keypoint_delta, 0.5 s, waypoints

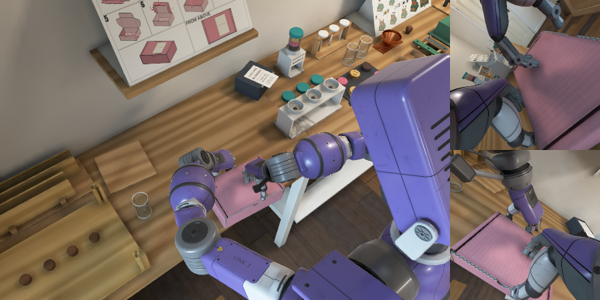R 115 1031 602, 7 99 -12, -50 13 86, 64, tips 15 8 124, 21 86 125, 4 89 125, -12 86 122. L -1 1071 686, -16 95 27, -86 0 -51, 50, tips 15 -14 124, 21 -79 125, 4 -80 125, -12 -80 122. Base. Camera 1121, 2 81 59, 100 -2 0

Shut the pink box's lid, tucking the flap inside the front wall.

R503505499501500496497501504t500497500i500504501m500499500r500503500 L499498501504499502497499497t500500500i500500500m500500500r500500500 B500500500
